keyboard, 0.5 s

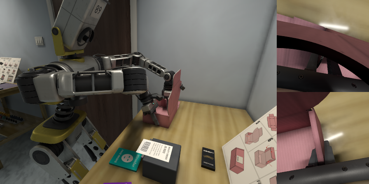R 102 415 652, 41 89 -21, -44 0 -90, 9. L 202 411 844, 3 100 -2, -36 0 -93, 22. Base. Camera 436, 0 34 94, 100 1 0

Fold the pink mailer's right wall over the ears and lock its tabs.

R> a4 s9 x5 L> a15 r72 w31 k7 e4 l3
